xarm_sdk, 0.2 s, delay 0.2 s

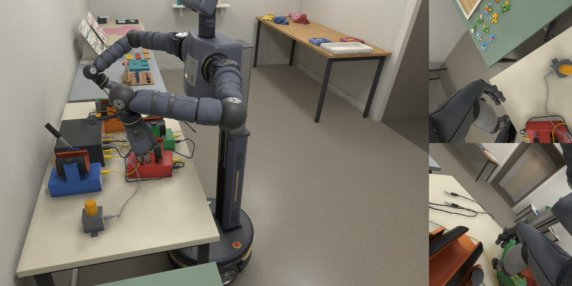R 374 -364 986, -14 9 -99, -99 0 14, 28, tips 14 25 124, 24 68 125, 6 69 125, -10 40 66, -22 39 59. L 441 372 1132, -24 -63 -74, 14 -78 61, 29, tips 15 -25 124, 23 -68 126, 6 -69 125, -10 -40 66, -22 -39 59. Base. Camera 614 1270 1711, -38 -77 -52, -91 42 4
right.set_servo_cartesian([374.4, -364.5, 986.3, 171.8, 5.2, -90.8])
right.set_gripper_position(252)
right.move_thumb(14.4, 25.0, 124.3)
right.move_index(24.2, 68.3, 125.0)
right.move_middle(6.3, 68.5, 124.8)
right.move_ring(-10.1, 40.2, 65.9)
right.move_little(-21.7, 38.9, 59.4)
left.set_servo_cartesian([440.8, 371.8, 1132.3, 140.4, 15.6, -2.7])
left.set_gripper_position(253)
left.move_thumb(14.6, -24.9, 124.3)
left.move_index(23.3, -68.4, 125.6)
left.move_middle(6.1, -68.6, 125.2)
left.move_ring(-9.8, -40.3, 65.8)
left.move_little(-21.6, -39.2, 59.2)
base.move(0.0, 0.0, 0.0)

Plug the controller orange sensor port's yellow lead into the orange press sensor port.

right.set_servo_cartesian([364.5, -428.2, 1009.4, 168.8, 9.0, -119.7])
right.set_gripper_position(251)
right.move_thumb(14.6, 25.0, 124.3)
right.move_middle(6.3, 68.4, 124.8)
right.move_ring(-10.2, 39.9, 65.3)
right.move_little(-21.6, 39.5, 59.1)
left.set_servo_cartesian([440.5, 371.6, 1132.5, 140.4, 15.6, -2.6])
left.set_gripper_position(257)
left.move_thumb(14.0, -24.3, 124.3)
left.move_index(23.3, -69.3, 125.6)
left.move_ring(-9.8, -40.4, 66.0)
left.move_little(-21.0, -39.0, 58.4)
base.move(0.1, 0.0, 0.0)
